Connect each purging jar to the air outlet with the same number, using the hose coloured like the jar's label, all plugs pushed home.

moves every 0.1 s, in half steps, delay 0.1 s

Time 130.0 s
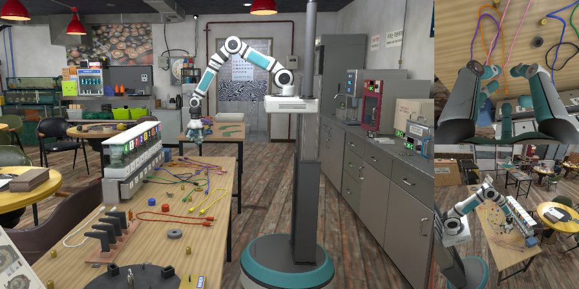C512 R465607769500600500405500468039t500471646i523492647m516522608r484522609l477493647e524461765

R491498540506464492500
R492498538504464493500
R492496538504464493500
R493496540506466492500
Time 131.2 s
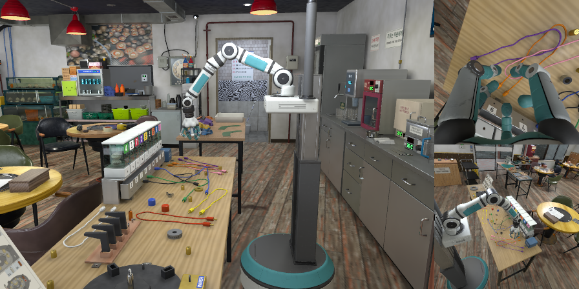C512 R458606796509598520461522411039t500471646i523492647m516522608r484522609l477493647e520469773

R494502537510464497500
R492502538510466499500
R492500538508466500500
R494502539508464500500
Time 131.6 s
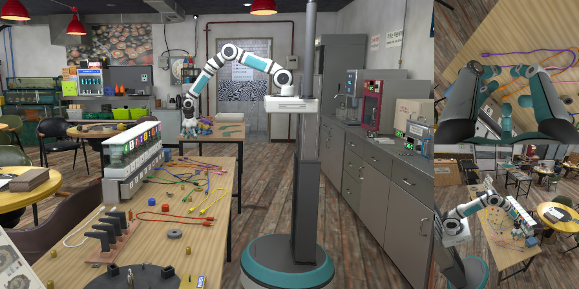C512 R456607803505596528483528406039t500471646i523492647m516522608r484522609l477493647e520470774

R494504539511464501500
R494506537511464501500
R493506535511464501500
R494508537509466502500
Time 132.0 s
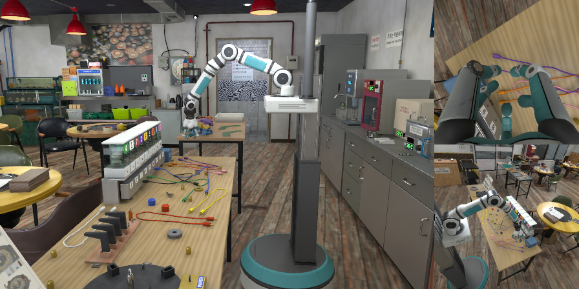C512 R453608813495593535513536407039t500471646i523492647m516522608r484522609l477493647e520471777

R495512535509466504500
R495518533509464504500
R496524528509464504500
R499528525510466506500
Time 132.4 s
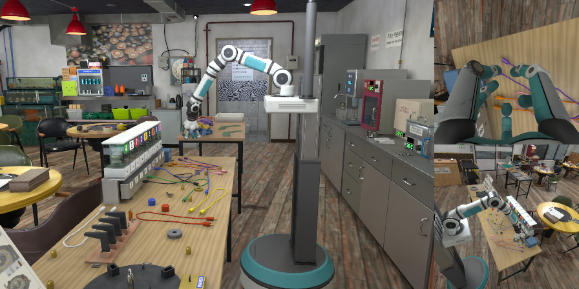C512 R451612820484591539536542417039t500471646i523492647m516522608r484522609l477493647e520473781

R501530518508466506500
R500532515508468506500
R501532510506470507500
R500532508505474505500
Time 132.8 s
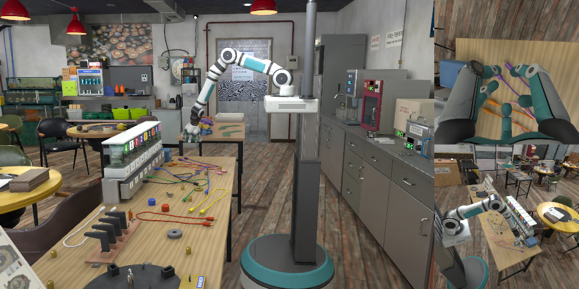C512 R451619824471587539553549431039t500471646i523492647m516522608r484522609l477493647e519477785

R500550508503484503500
R500572508503494503500
R500578506502494501500
R499566504501492502500
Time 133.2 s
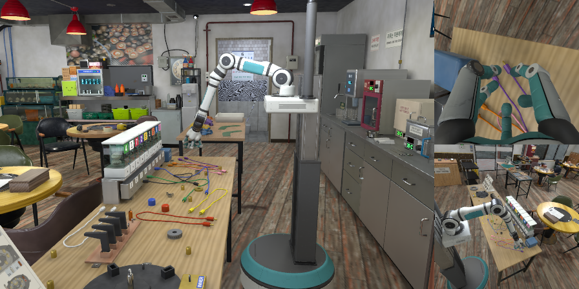C512 R450632826465586537559551438039t500471646i523492647m516522608r484522609l477493647e516489788

R502536501
hold
hold
R502498499
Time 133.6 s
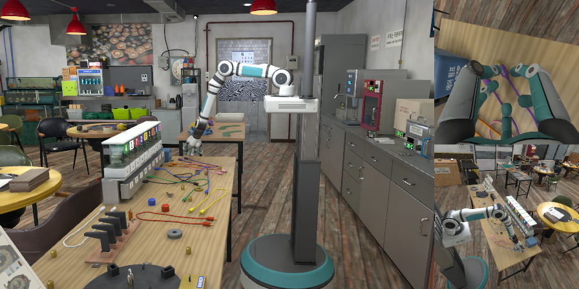C512 R450639826463586536561552440039t500471646i523492647m516522608r484522609l477493647e515494789

hold
hold
R502498499
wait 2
Rt500510500
Rt500517499
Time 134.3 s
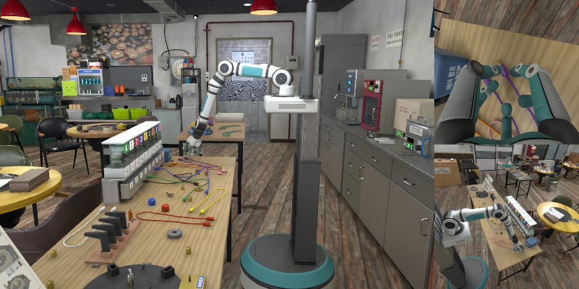C512 R450639826463586536561552440039t500471646i523492647m516522608r484522609l477493647e515494788

Rt500526489
Rt500531477
Rt500530474
Rt500523477
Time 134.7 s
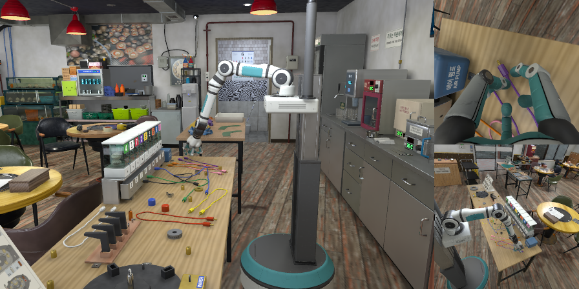C512 R450639826463586536561552440023t500504631i523492647m516522608r484522609l477493647e515494788

Rt500518480
Rt500512481
Rt500507486
hold
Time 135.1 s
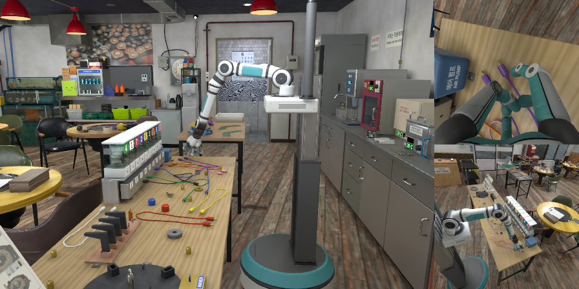C512 R450639826463586536561552440038t500527603i523492647m516522608r484522609l477493647e515494788

hold
Rt500500499i496501500l504501500
hold
hold
hold
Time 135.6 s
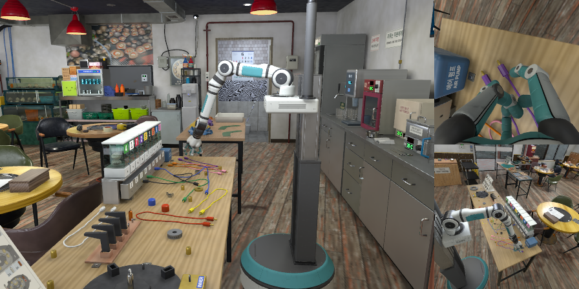C512 R450639826463586536561552440039t500528600i521493647m516522608r484522609l479493647e515494788

hold
hold
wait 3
R484514509500498500500
R467530516t500500499
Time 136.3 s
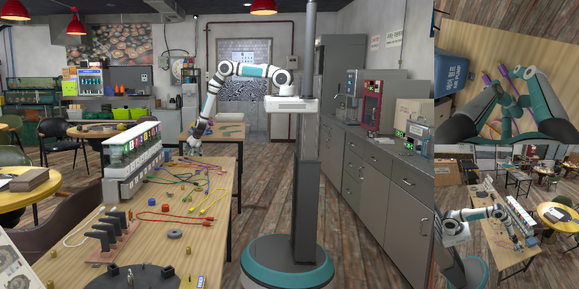C512 R449639826463586536561552440039t500528600i519493647m516522608r484522609l481494647e515494788

R477534513
R495528504
R502520499t500500499
R502512499
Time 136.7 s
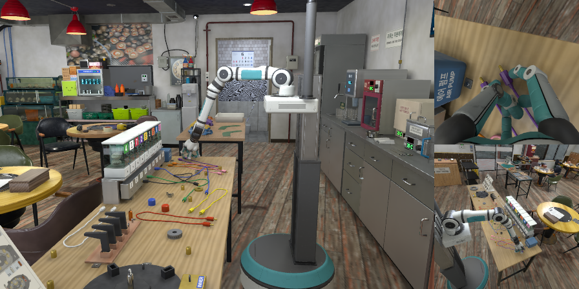C512 R445647828463586536561551440039t500528599i519493647m516522608r484522609l481494647e514504789

R502506501
Rt500500501
hold
R502496499
hold
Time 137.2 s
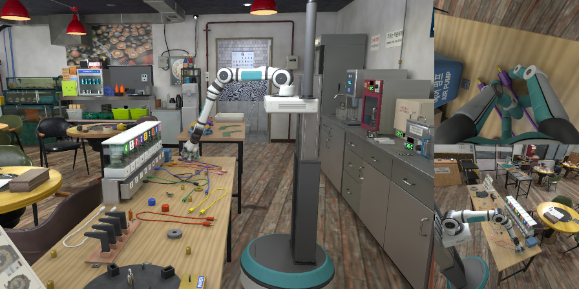C512 R445648828463586536561551440039t500528599i519493647m516522608r484522609l481494647e514505789

Rt500500499
Rt500499499
R504496499
Rt500500499
hold
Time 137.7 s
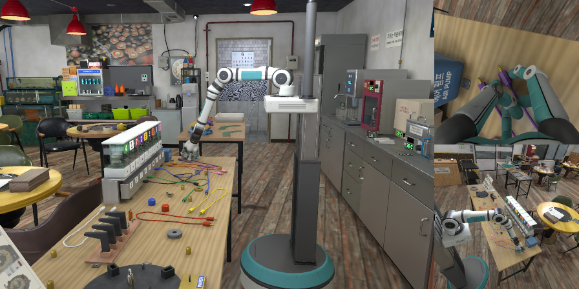C512 R445648828463586536561551440038t500527599i519493647m516522608r484522609l481494647e514504789

Rt500501500
R502498501t500500501i497501500l503501500
Rt500500502i494502497l506502497
Ri494502497l506502497
Ri494502497l506502497
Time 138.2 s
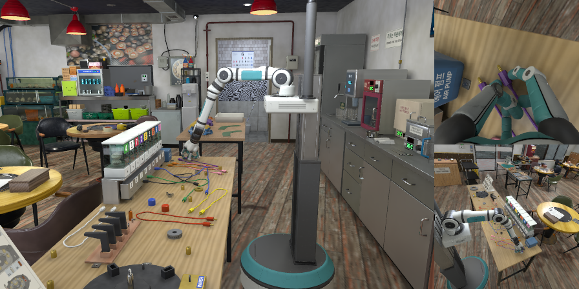C512 R445648828463586536561552440039t500528600i515495645m516522608r484522609l485495645e514504789

Rt500500498i494502497l506502497
Rt500500499i494502497l506501497
Rt500500499
Rt500500499
hold
Rt500500501
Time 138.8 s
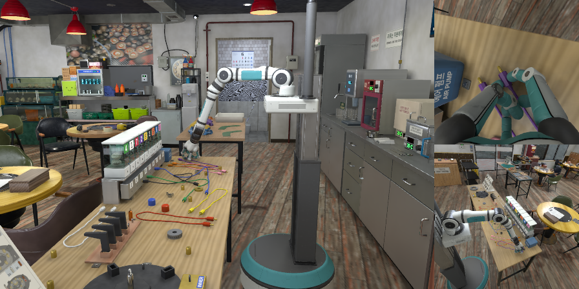C512 R445648828463586536561552440039t500528599i514496644m516522608r484522609l486496644e514504789

hold
hold
hold
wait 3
R504504499
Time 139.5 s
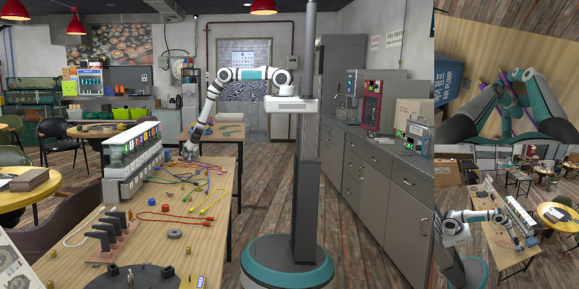C512 R445648828463586536561552440039t500528599i514496644m516522608r484522609l486496644e514504789

R504508499
R504508499
hold
hold
